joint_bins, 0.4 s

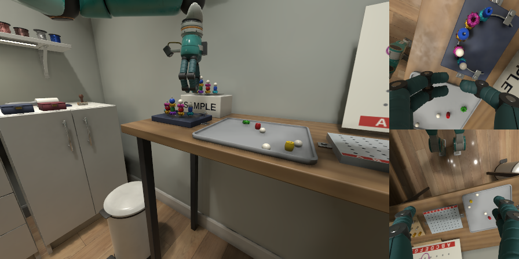R joints 145 40 -70 99 120 -99 6, 369 42 1045, 0 0 -100, 0 100 0, 126, tips 0 -75 146, 12 74 147, -12 74 147. L joints 89 99 -48 107 -78 94 65, 469 392 903, 1 0 -100, 86 51 1, 16, tips 0 17 129, 12 -16 131, -12 -16 130. Torso joints 351. Base. Camera 156 67 919, 67 68 -28, 71 -70 0

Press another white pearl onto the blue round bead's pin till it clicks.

128 128 128 128 128 128 128 255 128 128 128 128 128 128 128 128 128 145 71 125 126 107 143 135 31 128 128 128 128 128 128 128 128 128 128 128 128 128
